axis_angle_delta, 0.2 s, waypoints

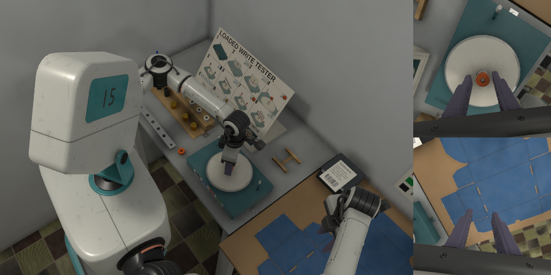R 497 -349 1040, 0 1 -100, -43 -90 -1, 40. L 456 38 905, -1 0 -100, -76 -65 1, 42. Base. Camera 41 -422 1997, 31 46 -83, 85 -53 2

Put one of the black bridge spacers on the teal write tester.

left position: 0.0 0.0 0.3; rotation: -0.25 -0.10 -0.96 0.1
base: 0.0 0.0 0.0
